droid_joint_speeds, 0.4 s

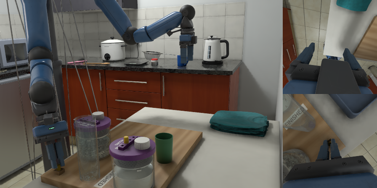R joints 45 5 78 7 -61 164, 423 -528 56, 34 -20 -92, -51 -86 0, 12. L joints 2 30 85 0 -115 -2, 596 229 280, 0 0 -100, 0 -100 0, 94. Torso joints 833. Base. Camera 996 -1082 456, -44 87 -25, 90 44 -4

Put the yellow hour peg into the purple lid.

[0.00, -0.03, 0.14, -0.01, -0.11, 0.02, 1.00, 0.00, 0.00, 0.00, 0.00, 0.00, 0.00, 0.00, 0.000, 0.000, 0.000, 0.000]
